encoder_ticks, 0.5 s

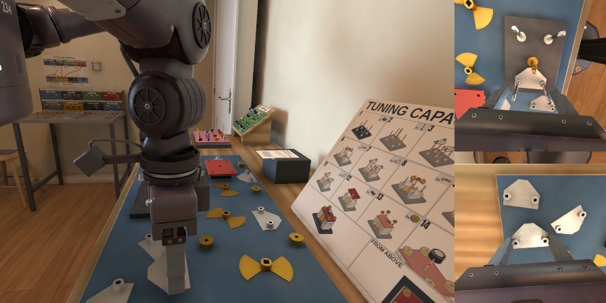R joints 112 63 -123 120 -73 1 -34, 400 -277 910, 0 0 -100, 3 100 0, 69. L joints 110 19 -114 110 -67 11 83, 409 44 933, 0 0 -100, -99 11 0, 82. Torso joints 730. Base. Camera 380 -562 1148, 29 91 -29, 96 -29 4
3317,2763,650,3412,1215,2064,1663,69,3297,2269,747,3303,1283,2179,2989,82,730,0,0,2048

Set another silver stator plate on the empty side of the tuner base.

3414,2549,724,3449,1201,2216,2423,65,3365,2327,767,3317,1241,2248,3005,42,730,0,0,2048
